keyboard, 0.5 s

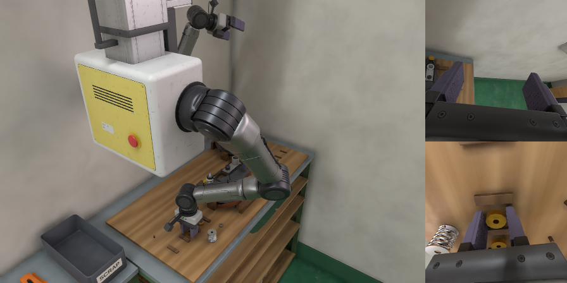R -101 938 905, 0 100 0, -85 0 52, 32. L 85 281 1381, 84 39 39, 54 -49 -68, 94. Base. Camera 972, -1 51 86, 100 1 0

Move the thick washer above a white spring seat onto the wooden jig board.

R> r13 w1 x2
